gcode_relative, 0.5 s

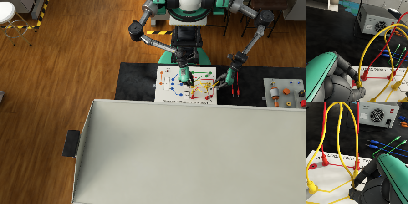R 616 40 87, 11 49 -86, 98 -19 2, 0, tips 16 37 124, 17 53 125, 7 44 67, -10 42 59, -22 40 54. L 632 183 114, 14 -74 -66, -98 -18 0, 2, tips 15 -35 125, 16 -59 125, 7 -45 63, -10 -43 57, -22 -41 52. Base. Camera 1307 -56 1396, -38 -11 -92, -8 99 -8

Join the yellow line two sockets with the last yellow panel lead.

T1 G91 G1 X-0.1 Y-0.4 Z-13.3
T1 M100 (thumb) 0.8 4.9 -1.0
T1 M100 (index) 1.3 -6.0 -2.8
T1 M100 (middle) 0.1 1.3 -3.3
T1 M100 (ring) 0.1 0.9 -2.5
T1 M100 (little) 0.1 1.1 -1.7
T2 G91 G1 X0.0 Y0.0 Z0.0 A0.0 B0.0 C0.0 S0.0
